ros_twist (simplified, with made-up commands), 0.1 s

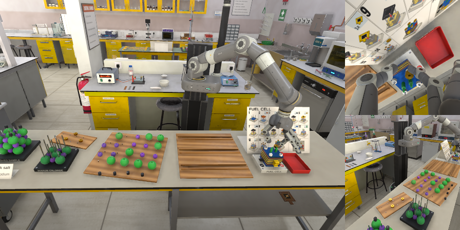R 544 482 125, 0 1 -100, 49 87 1, 25, tips 0 -25 176, 30 125 157, 0 24 178, -30 125 157. Base. Camera 1501 30 775, -86 -13 -49, -16 99 3

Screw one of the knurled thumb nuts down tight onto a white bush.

twist: {linear: {x: 0.078, y: 0.047, z: 0.004}, angular: {x: 0.00, y: 0.00, z: 0.00}}
gripper: {position: 0.027}
thumb: {thumb_x: 0.000, thumb_y: 0.000, thumb_z: 0.000}
index: {index_x: 0.000, index_y: 0.000, index_z: 0.000}
middle: {middle_x: 0.000, middle_y: 0.000, middle_z: 0.000}
ring: {ring_x: 0.000, ring_y: 0.000, ring_z: 0.000}
cmd_vel: {linear: {x: 0.000, y: 0.000}, angular: {z: 0.00}}
